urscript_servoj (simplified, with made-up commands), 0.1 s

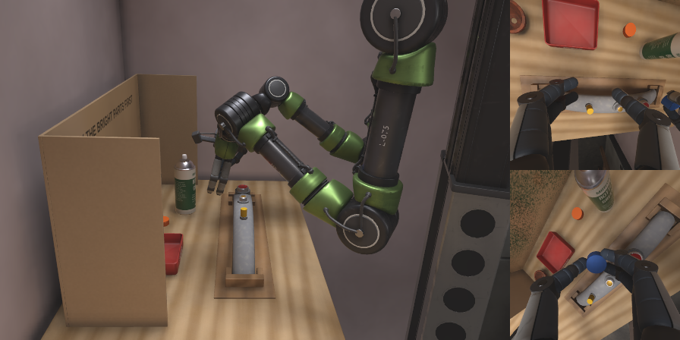R joints -11 -4 128 34 -76 129, 505 -73 214, 37 12 -92, -40 -87 -27, 18, tips 0 -18 145, 12 16 146, -12 18 146. L joints -12 -4 130 35 -85 127, 471 67 205, 28 -10 -95, 31 -93 19, 49, tips 0 33 146, 12 -33 147, -12 -32 147. Torso joints 732. Base. Camera 95 988 609, 27 -90 -35, -95 -30 4
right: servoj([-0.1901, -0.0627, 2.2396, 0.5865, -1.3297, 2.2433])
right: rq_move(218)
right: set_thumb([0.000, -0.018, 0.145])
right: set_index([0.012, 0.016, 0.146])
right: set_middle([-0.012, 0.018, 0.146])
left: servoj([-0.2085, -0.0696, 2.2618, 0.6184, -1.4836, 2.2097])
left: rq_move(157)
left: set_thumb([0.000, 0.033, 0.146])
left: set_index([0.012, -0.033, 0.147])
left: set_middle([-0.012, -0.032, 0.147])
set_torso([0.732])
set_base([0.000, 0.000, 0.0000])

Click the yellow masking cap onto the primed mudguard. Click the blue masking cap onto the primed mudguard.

right: servoj([-0.2900, -0.0012, 2.2528, 0.5192, -1.5924, 2.3459])
right: rq_move(247)
right: set_thumb([0.000, 0.002, 0.136])
right: set_index([0.012, -0.001, 0.139])
right: set_middle([-0.012, -0.002, 0.137])
left: servoj([-0.1302, -0.1419, 2.2483, 0.6549, -1.2474, 2.1253])
left: rq_move(156)
left: set_thumb([0.000, 0.034, 0.146])
set_base([0.000, 0.000, -0.0001])
